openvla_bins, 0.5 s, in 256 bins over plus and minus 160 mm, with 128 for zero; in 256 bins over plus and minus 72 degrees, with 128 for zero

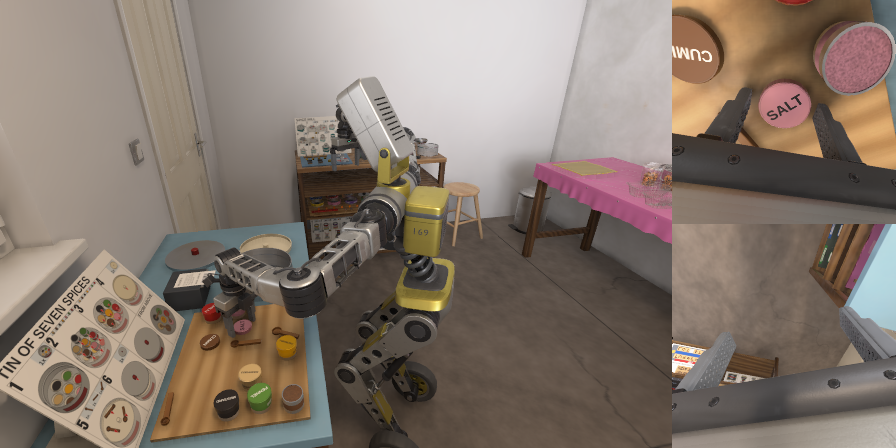R 42 -251 1508, 3 90 44, -81 28 -52, 110. L -267 285 1002, 4 90 43, 56 -38 74, 66. Base. Camera 1508, -4 -90 -43

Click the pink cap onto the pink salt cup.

128 128 128 128 128 128 255 128 124 126 128 128 128 80 128 128 128
